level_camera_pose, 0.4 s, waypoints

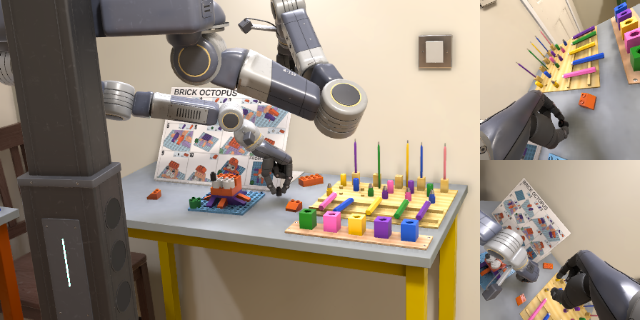R 98 288 1614, 0 100 0, 11 0 99, 9, tips 15 30 124, 15 64 126, 6 43 74, -10 40 66, -22 40 59. L 65 563 1672, 0 100 0, -99 0 -16, 4, tips 15 -32 124, 16 -58 125, 7 -44 64, -10 -42 57, -22 -42 52. Base. Camera 600, -2 27 96, 100 7 0
R525572654500600500511500599009t500500500i500500500m500500500r500500500l500500500 L516641668500600500401500484004t500500500i500500500m500500500r500500500l500500500 B500500500

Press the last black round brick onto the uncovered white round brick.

R525572654500600500511500599008t500499500i500499500 L515631668500600500401500483000t502489497i502510496m500499498r499499499
